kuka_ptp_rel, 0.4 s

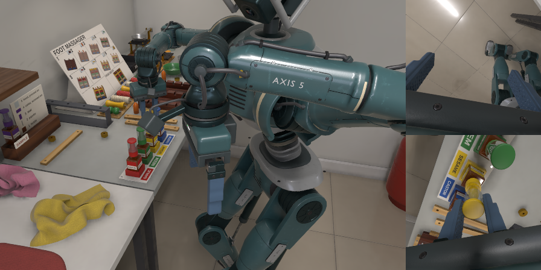R joints 71 65 -74 134 -100 99 144, 328 -253 154, 2 -10 -99, 97 23 0, 29. L joints 17 118 4 115 124 -97 24, 305 396 373, 0 0 -100, 0 -100 0, 110. Torso joints 409. Base. Camera 423 839 753, -21 -82 -53, -97 25 1

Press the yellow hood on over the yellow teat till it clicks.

R: PTP_REL {A1 -2.63, A2 -0.48, A3 -1.50, A4 -0.95, A5 -3.15, A6 -1.76, A7 3.90}
R: GRIP(23.4)
L: PTP_REL {A1 0.08, A2 -0.03, A3 -0.05, A4 0.02, A5 -0.02, A6 -0.02, A7 0.00}
